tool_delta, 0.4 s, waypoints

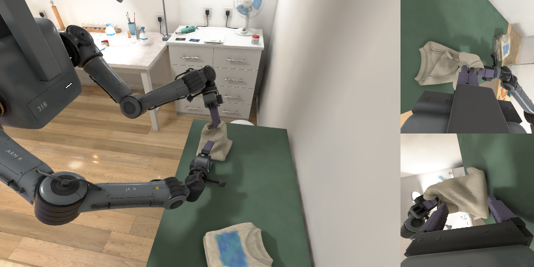R 31 651 569, 31 23 92, -7 97 -22, 93. L 65 569 665, 22 71 -66, -25 -62 -75, 5. Base. Camera 715, -1 69 73, 100 1 0

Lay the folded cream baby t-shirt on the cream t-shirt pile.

R501500509502500500500 L500500500500500500498
